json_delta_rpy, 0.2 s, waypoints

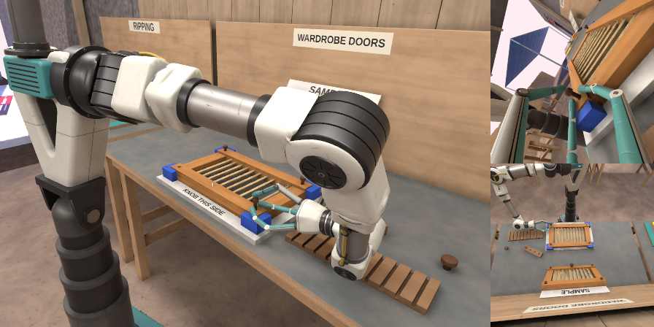R 312 -324 79, 15 97 -17, -3 -16 -99, 28, tips 0 -23 200, 17 9 200, -16 9 199. Base. Camera -345 -696 549, 77 48 -42, 53 -85 0

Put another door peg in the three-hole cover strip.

{"arm": {"position": {"x": -1.3, "y": -5.5, "z": 2.0}, "rotation": {"roll": 0.0, "pitch": -0.2, "yaw": 0.0}, "grip": 0.17, "thumb": {"thumb_x": 0.0, "thumb_y": 2.0, "thumb_z": 0.0}, "index": {"index_x": 1.0, "index_y": 1.0, "index_z": 0.0}, "middle": {"middle_x": -1.2, "middle_y": 1.0, "middle_z": 0.3}}, "base": {"forward": -0.3, "left": -0.3, "turn_left": 0.0}}
